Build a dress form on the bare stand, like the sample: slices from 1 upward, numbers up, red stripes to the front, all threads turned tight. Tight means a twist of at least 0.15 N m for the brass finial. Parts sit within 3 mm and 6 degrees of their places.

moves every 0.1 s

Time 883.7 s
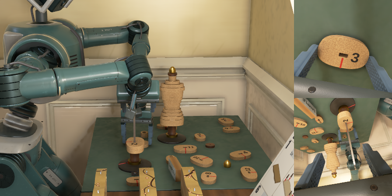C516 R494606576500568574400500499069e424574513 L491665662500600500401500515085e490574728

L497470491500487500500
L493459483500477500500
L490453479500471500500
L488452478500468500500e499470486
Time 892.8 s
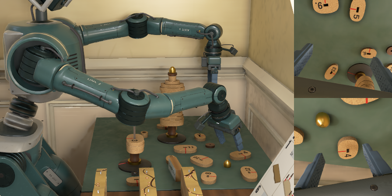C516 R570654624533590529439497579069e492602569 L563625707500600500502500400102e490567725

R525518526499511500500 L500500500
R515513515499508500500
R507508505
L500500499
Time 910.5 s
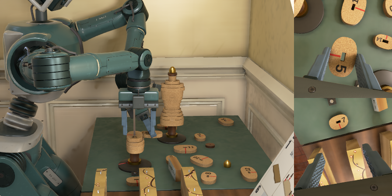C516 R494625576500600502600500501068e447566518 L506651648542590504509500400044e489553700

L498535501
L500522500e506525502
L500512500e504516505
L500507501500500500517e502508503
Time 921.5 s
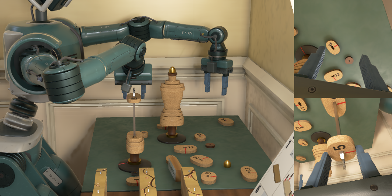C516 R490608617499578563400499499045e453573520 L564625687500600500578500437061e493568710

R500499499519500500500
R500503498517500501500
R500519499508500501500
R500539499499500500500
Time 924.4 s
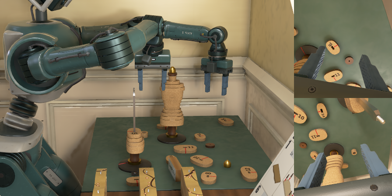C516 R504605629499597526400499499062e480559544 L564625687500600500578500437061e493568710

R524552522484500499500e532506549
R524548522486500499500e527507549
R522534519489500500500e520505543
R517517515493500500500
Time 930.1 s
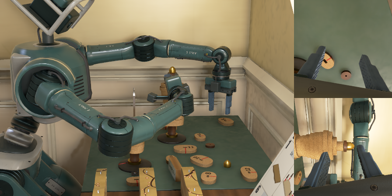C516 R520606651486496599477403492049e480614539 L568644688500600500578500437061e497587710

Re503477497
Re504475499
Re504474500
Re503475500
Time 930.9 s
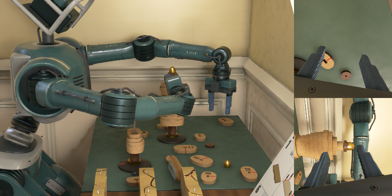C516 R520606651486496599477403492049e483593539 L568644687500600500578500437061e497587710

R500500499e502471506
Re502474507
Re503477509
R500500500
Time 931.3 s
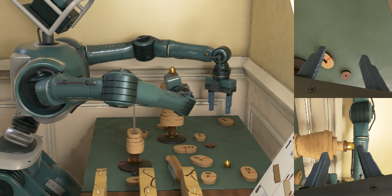C516 R520606651486496599477403492049e484582542 L568644688500600500578500437061e497587710

hold
hold
R518497511501510509500
R537496522501521518500
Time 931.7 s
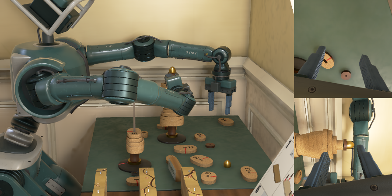C516 R520606651487495599477403492049e484582543 L568644687500600500578500437061e497587710

R550502525500527525500e511513511
R554511522498529529500e511517511
R552524516495528532500e512522513
R547536511491526534500
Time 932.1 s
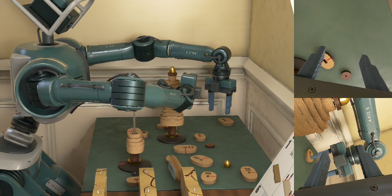C516 R543610661530501595518402496049e489589548 L568644688500600500578500437061e497587710

R539546506488523535500
R529553503486520537500e512529519
R519556501484517537500e513512523
R510555500484513537500e514500527
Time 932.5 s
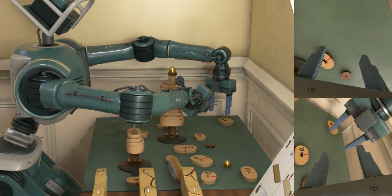C516 R555628663545534583559420500049e494597555 L568644688500600500578500437061e497587710

R501551500484509537500
R493549502484505539500
R487536505487500540500
R485524507491497538500
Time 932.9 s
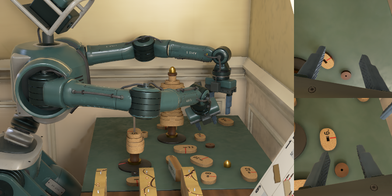C516 R553650664518573566595470507049e499600569 L568644688500600500578500437061e497587710

R488510507496497529500
R493501508499497519500
R498497512500498510500
R500499519e503499523
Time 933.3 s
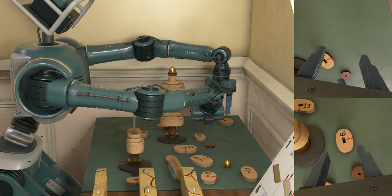C516 R550652668491576565599501512049e502604581 L568644687500600500578500437061e497587710

R499509526e503501526
R498519528
R498521521
R499515511
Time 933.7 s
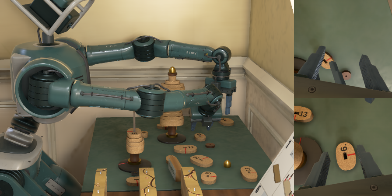C516 R549658678490576565599502512049e502606591 L568644688500600500578500437061e497587710

R500508503
hold
hold
hold
R500506501
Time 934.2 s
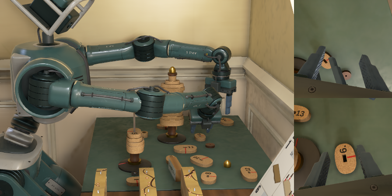C516 R549660679491576565599502512049e502607592 L568644688500600500578500437061e497587710

R500512501500501500500
R500513501
R500510500
hold
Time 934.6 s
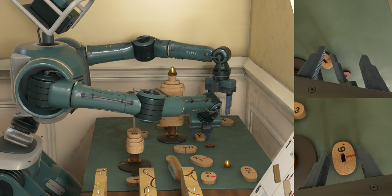C516 R550665679491576565599502511049e502610592 L568644688500600500578500437061e497587710

hold
hold
R500500500500500500487
hold
hold
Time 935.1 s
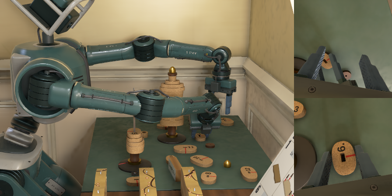C516 R550665679491576565599502511040e502610592 L568644688500600500578500437061e497587710

hold
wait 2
R500493500500501500500
R501485498500503499500
R504472492499511499500
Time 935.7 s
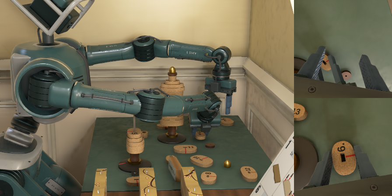C516 R549663679492576565599502510039e502609591 L568644688500600500578500437061e497587710

R506463485497519500500e502463471
R507458479496524501500e500453470 Le500498499
R505458476495525501500
R503460474494527502500
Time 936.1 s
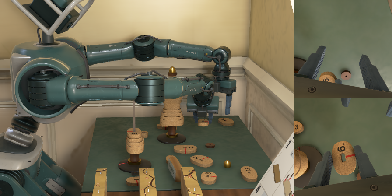C516 R552648673509579561599501483039e502592579 L568644688500600500578500437061e497586710

R501458473494528502500
R499461472494529503500e486448489
R497462471494531504500e483448493
R494462469495533505500e480450496
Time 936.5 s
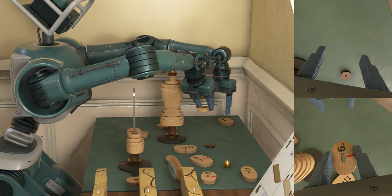C516 R552631662529584546584501445039e496570574 L568644687500600500578500437061e497586710

R491463468496534505500e479456496
R488465467496535505500e477461497
R485466467497536505500e476464498
R481469467498537504500e475466498
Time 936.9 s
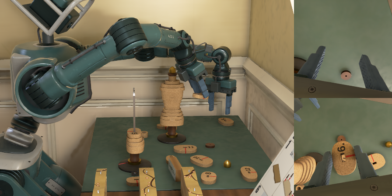C516 R546614647540589520542502409039e487553572 L568644688500600500578500437061e497586710

R478472467499537503500e474469498
R475474467500537501500e473471499
R473477467500537500500e472473500
R470479468499538499500
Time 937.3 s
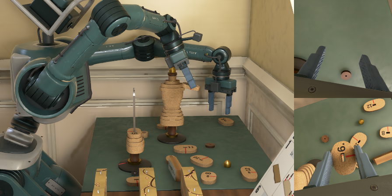C516 R537605635543590500497501400039e475540571 L568644688500600500578500437061e497586710

R467481469499538498500e477481500
R465484470498537496500e482487499
R463487471497537495500e488492498
R460490473495538495500e493495501
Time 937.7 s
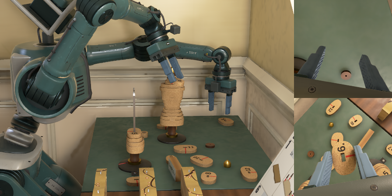C516 R522597620539588472441500419039e467534570 L568644687500600500578500437061e497586710

R457492474494538495500e494495504
R455495476493538496500e490491511
R455497480493538497500e487488517
R458500487493537498500e489489521
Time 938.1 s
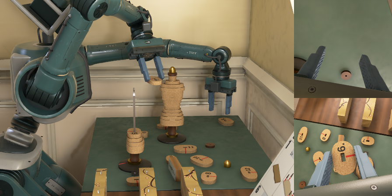C516 R506594611525582449411500455039e462530573 L568644687500600500578500437061e497586710

R463504494494533499500e494492522
R475506501496524500500
R486505505498515501500
R495504504500507501500
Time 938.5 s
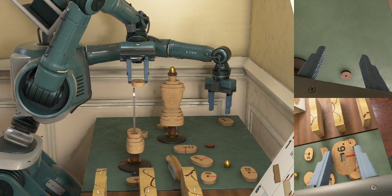C516 R492595609501577436400499497039e461528581 L568644688500600500578500437061e497586710

hold
hold
hold
R496501506500500500500
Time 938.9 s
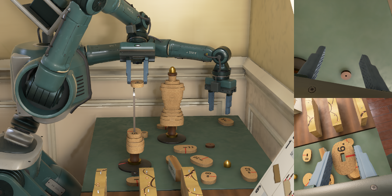C516 R492596610499577437400498499039e461528581 L568644688500600500578500437061e497586710

R492503511
R492505512
R495505508
R498504504500501500500
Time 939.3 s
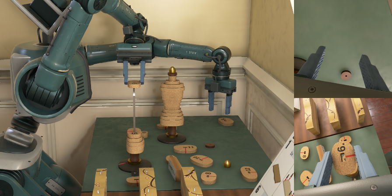C516 R489597614499577436400498499039e461528585 L568644688500600500578500437061e497586710

hold
hold
hold
R500501500
R500502500
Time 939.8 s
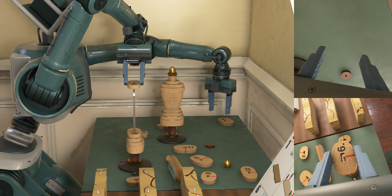C516 R489598614499577436400498500039e462528586 L568644688500600500578500437061e497586710

R499504500
R500505500
R500504500
hold
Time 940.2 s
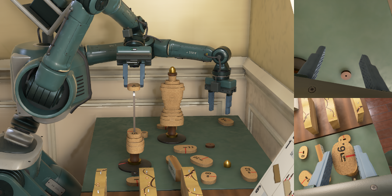C516 R489599614499577436400498500039e462528586 L568644688500600500578500437061e497586710

hold
hold
R500507500
R500514500
R500519500
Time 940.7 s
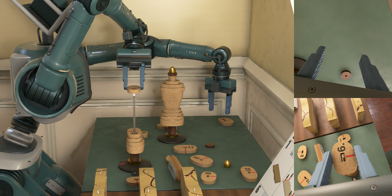C516 R489602614499577436400498500039e463529586 L568644688500600500578500437061e497586710

R500522500
R500532500
R500542501e515510514
R500548500e518513518
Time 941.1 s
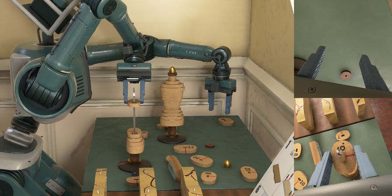C516 R489615614499577436400498500040e469532590 L568644687500600500578500437061e497586710

R500548500
R500540500
R500530500
R500518500e505505510
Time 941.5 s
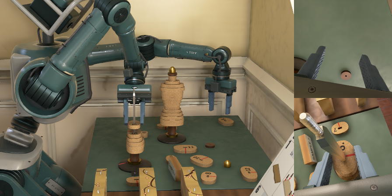C516 R489632614499577436400498500039e476538597 L568644688500600500578500437061e497586710

R500510500500500500510e500501508
R500504500
hold
hold
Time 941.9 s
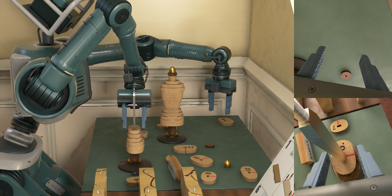C516 R489635614499577436400498500049e476539599 L568644688500600500578500437061e497586710

hold
hold
R500492505500499500500
R500482511501498500500
R500468517503495500500
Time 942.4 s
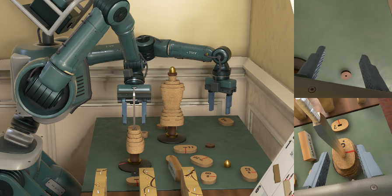C516 R489630617500577437400498498049e475537599 L568644688500600500578500437061e497586710

R501457521506490500500
R506449522512484502500
R511447520517479503500
R520456511520477505500
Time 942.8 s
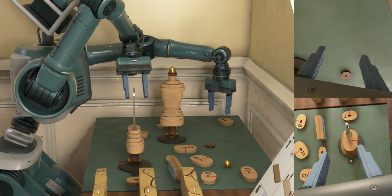C516 R491612625510587451403498477049e467531587 L568644688500600500578500437061e497586710

R527472502520476507500
R531496491519476510500
R532517483519477511500e516532445
R530533478517479511500
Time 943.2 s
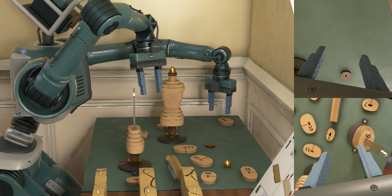C516 R505609621509599486418499443049e471540564 L568644688500600500578500437061e497586710

R526539479515481511500
R522530485511485509500
R519516492507490506500
R512505497503495503500
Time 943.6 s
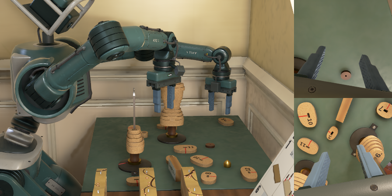C516 R513619615500600501430500429049e477554551 L568644687500600500578500437061e497586710

R504502499
hold
hold
B499500500
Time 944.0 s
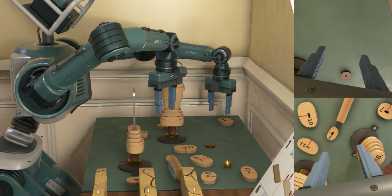C516 R514620615498600501431500428049e477555551 L568644688500600500578500437061e497586710

B494500500
B487499500
B485499500
hold
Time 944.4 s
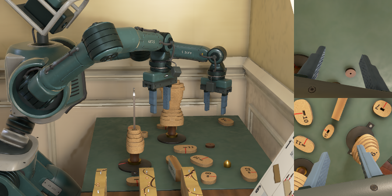C516 R509620615499600501431500428049e473555550 L563643687500600500578500437061e493586710

hold
hold
hold
hold
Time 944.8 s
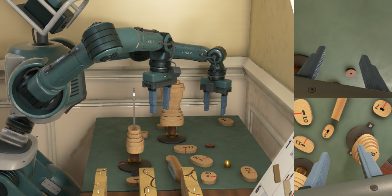C516 R509620615499600501431500428049e473555550 L564644687500600500578500437061e492586710

hold
R495499484503492504505
R489501467506483508510
R484513457508476512500
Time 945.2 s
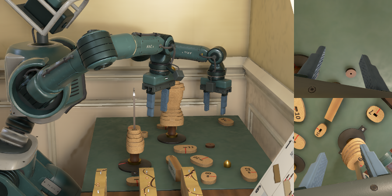C516 R507620608493600505439500421059e470559544 L564644687500600500578500437061e492586710

R483527460508472514500
R483540466507469517500e498530481
R483548472506468519500
R482552477504469519500
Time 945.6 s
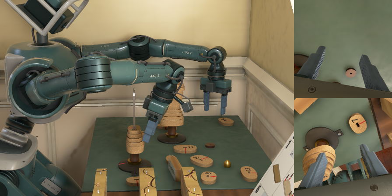C516 R499637593464593507483501401059e469572535 L564644687500600500578500437061e492586710

R481554478502471518500
R481550479500477516500
R482544480499484514500e512519506
R487530486499492509500e507512504
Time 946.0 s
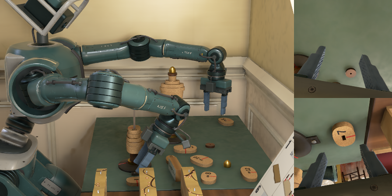C516 R491657584444583494512501401059e475582537 L564644687500600500578500437061e492586710

R493517492499497504500e504506503
R498507497e501503500
R500502500500500500500
hold
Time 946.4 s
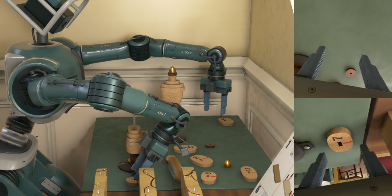C516 R490660583442581493513501401059e476584537 L564644687500600500578500437061e492586710

hold
hold
hold
R500506500
R500512500500501500500
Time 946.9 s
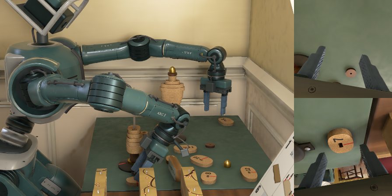C516 R490662583443582494513501401059e476585537 L564644687500600500578500437061e492586710

R500513500
R500510500
R500506500
hold
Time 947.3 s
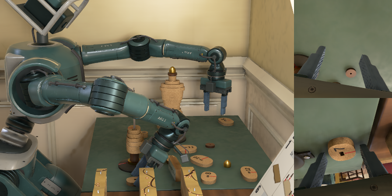C516 R490665583442582494512501401059e477587538 L564644687500600500578500437061e492586710

hold
R500500500500500500480
hold
hold
